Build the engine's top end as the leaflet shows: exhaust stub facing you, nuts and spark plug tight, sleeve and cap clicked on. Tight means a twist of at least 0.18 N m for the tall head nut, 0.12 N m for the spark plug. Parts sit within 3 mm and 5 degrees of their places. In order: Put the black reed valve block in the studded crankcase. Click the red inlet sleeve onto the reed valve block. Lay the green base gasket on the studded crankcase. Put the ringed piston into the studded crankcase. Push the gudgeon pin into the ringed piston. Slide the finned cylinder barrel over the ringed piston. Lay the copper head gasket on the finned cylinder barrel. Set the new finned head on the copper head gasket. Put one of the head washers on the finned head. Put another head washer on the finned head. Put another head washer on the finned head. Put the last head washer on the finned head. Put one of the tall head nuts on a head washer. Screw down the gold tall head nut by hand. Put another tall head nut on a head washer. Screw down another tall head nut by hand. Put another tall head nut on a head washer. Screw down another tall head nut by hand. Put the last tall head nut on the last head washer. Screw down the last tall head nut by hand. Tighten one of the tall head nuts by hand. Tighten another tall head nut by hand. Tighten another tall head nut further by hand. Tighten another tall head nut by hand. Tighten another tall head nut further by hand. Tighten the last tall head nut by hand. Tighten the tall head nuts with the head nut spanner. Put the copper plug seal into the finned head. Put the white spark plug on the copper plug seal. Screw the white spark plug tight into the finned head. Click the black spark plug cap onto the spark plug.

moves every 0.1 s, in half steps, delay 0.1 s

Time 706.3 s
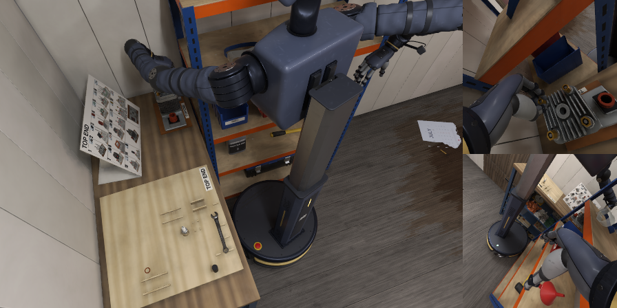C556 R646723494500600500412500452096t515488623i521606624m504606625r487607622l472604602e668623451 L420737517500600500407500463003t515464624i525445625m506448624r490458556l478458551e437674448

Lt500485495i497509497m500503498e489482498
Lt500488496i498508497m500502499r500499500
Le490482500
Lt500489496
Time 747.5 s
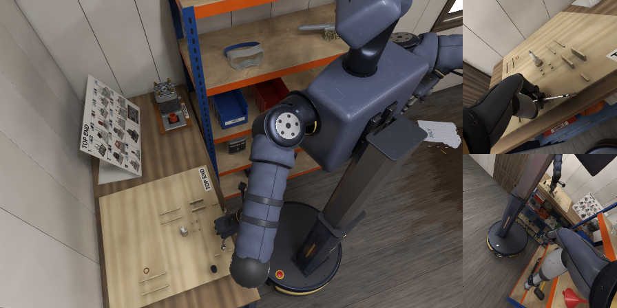C556 R674723454500600500412500453096t515488623i521606624m504606625r487607622l472604602e697623411 L486776349492599509596506529000t515454621i525452625m504455622r490457556l478458551e508678292

L500494498512500497500t501489495i496510495m500505497
L500494498512500497500t501487494i496511495m500506496
L500494498510500500500t502485493i495511495m499507496
Li495511495
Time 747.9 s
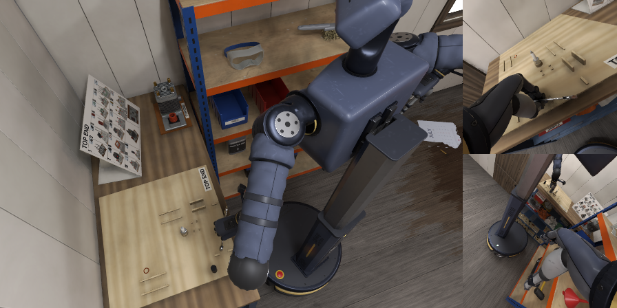C556 R674723454500600500412500453096t515488623i521606624m504606625r487607622l472604602e697623411 L486775349493598517596502529000t516454621i525452625m506455623r490457555l478458551e507674290

Lt501484492i495514494m498507496
hold
hold
Lt503483492
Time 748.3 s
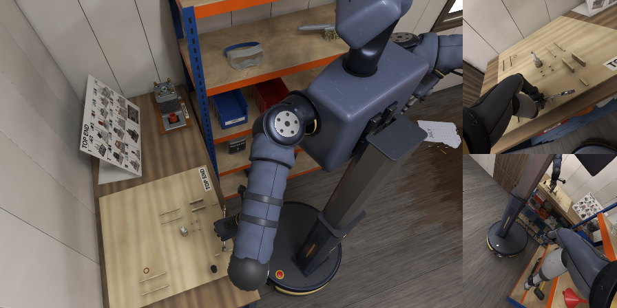C556 R674723454500600500412500453096t515488623i521606624m504606625r487607622l472604602e697623411 L486774349493598520596501529000t515455621i521449626m505456622r490457555l478458551e507673290

hold
hold
L498500500500498500500
L496500499500496500500t503483492
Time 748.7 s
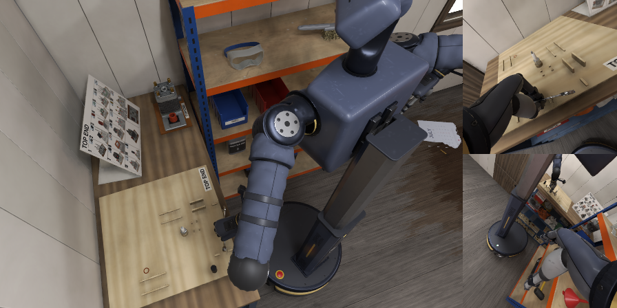C556 R674723454500600500412500453096t515488623i521606624m504606625r487607622l472604602e697623411 L486774349493598520596501529000t515455621i520449626m505457622r490457555l478458551e507673290

L493500497500494500500
L491500498500492500500
L489498496500490500500
L487498495500488500500
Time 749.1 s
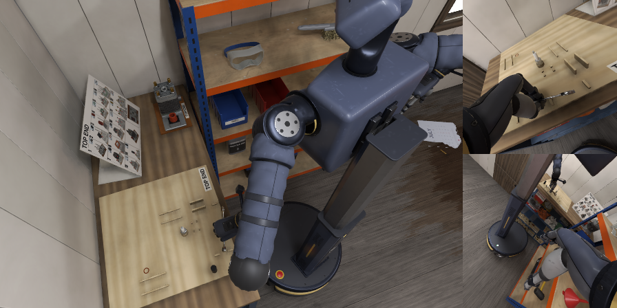C556 R674723454500600500412500453096t515488623i521606624m504606625r487607622l472604602e697623411 L485774349492598519595501532000t515455621i520449626m505457622r490457555l478458551e507673290

L487500497500488500500t502483492
L487502497500488500500
L485502495500486500500m500506497
L485504495500486500500t502484493
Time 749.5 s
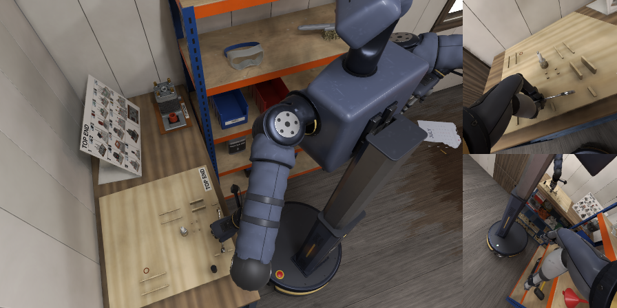C556 R674723454500600500412500453096t515488623i521606624m504606625r487607622l472604602e697623411 L482775348490598519591501541000t515455621i520449626m505457622r490457555l478458551e508675290

L487508497498488500500
L489510496498490500500e499512506
L489510496500490500500t501483492e497510505
L491510498500492500500
